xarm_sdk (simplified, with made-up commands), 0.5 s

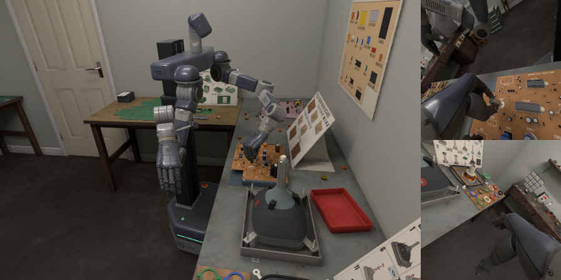R 201 -602 918, 0 0 -100, 50 -86 0, 96, tips 15 -12 123, 21 106 124, 4 106 125, -13 107 122, -28 104 102. L 379 -224 823, 1 1 -100, 73 68 1, 4, tips 16 -33 124, 16 -58 125, 7 -45 62, -10 -43 56, -22 -42 51. Base. Camera 607 -1210 1443, -36 81 -46, 93 37 -6
right.set_servo_cartesian([200.6, -602.3, 918.2, -180.0, -0.2, 30.1])
right.set_gripper_position(850)
right.move_thumb(15.0, -12.0, 123.1)
right.move_index(21.1, 105.6, 124.2)
right.move_middle(4.0, 106.3, 125.3)
right.move_ring(-12.5, 106.7, 121.6)
right.move_little(-28.1, 104.4, 102.2)
left.set_servo_cartesian([379.1, -224.5, 823.0, 179.2, 0.3, 132.9])
left.set_gripper_position(33)
left.move_thumb(16.0, -32.7, 123.6)
left.move_index(15.8, -58.3, 125.2)
left.move_middle(6.8, -44.7, 62.3)
left.move_ring(-10.5, -43.0, 56.2)
left.move_little(-22.0, -41.8, 50.7)
base.move(0.0, 0.0, 0.0)

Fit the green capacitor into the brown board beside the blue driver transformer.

right.set_servo_cartesian([200.8, -602.2, 918.3, -180.0, -0.1, 30.2])
left.set_servo_cartesian([379.7, -228.1, 808.4, 179.0, 0.4, 132.0])
left.set_gripper_position(0)
left.move_thumb(17.5, -44.4, 119.8)
left.move_index(17.6, -46.1, 120.8)
left.move_middle(6.7, -44.7, 62.3)
left.move_ring(-10.7, -43.2, 56.1)
left.move_little(-21.3, -41.0, 51.4)
base.move(-0.1, -0.1, 0.0)
